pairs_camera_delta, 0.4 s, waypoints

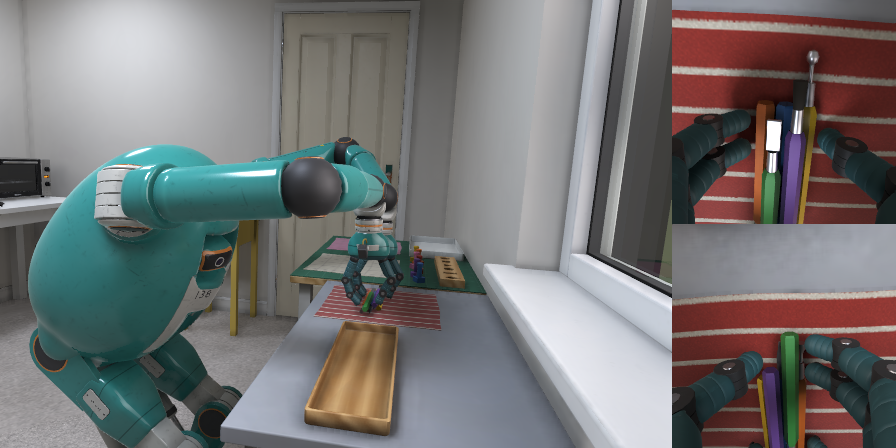R 71 162 951, 0 99 13, -98 -2 19, 30, tips 0 -24 146, 12 23 147, -12 23 147. L 100 167 1076, -5 99 15, 98 8 -18, 48, tips 0 33 145, 12 -32 147, -12 -32 146. Base. Camera 335, 5 -99 -14

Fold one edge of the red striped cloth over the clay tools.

R: position x=-11 y=-21 z=-3 rotation rx=+0.2 ry=-5.0 rz=-0.7 grip=+1 thumb thumb_x=+0 thumb_y=+0 thumb_z=+0 index index_x=+0 index_y=+0 index_z=+0 middle middle_x=+0 middle_y=+0 middle_z=+0 | L: position x=-3 y=-35 z=-1 rotation rx=+0.0 ry=+1.5 rz=+0.2 thumb thumb_x=+0 thumb_y=+0 thumb_z=+0 index index_x=+0 index_y=+0 index_z=+0 middle middle_x=+0 middle_y=+0 middle_z=+0 | base forward=+0 left=+0 turn_left=+0.0
